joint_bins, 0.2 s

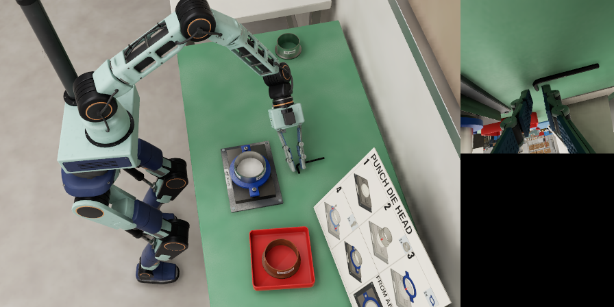R joints -16 56 -6 93 -61 54 140, 587 -102 27, 14 -75 -64, 98 18 0, 19. Torso joints 339. Base. Camera 446 -937 1446, -4 53 -85, 100 -6 -8

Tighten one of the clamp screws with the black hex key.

128 131 128 127 128 127 130 35 128 128 128 128
